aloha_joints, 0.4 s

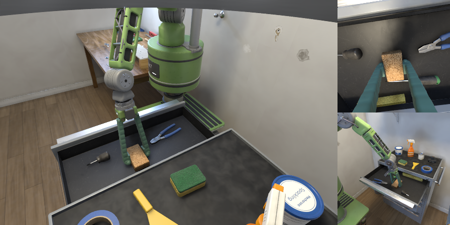R joints -41 57 90 27 25 -73, 530 485 877, 0 26 -97, -100 0 0, 61. Torso joints 109. Camera 696 995 1511, -41 -67 -62, -86 52 2
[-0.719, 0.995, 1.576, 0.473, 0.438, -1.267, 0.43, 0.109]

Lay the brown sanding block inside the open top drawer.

[-0.719, 0.996, 1.577, 0.475, 0.436, -1.269, 0.57, 0.109]
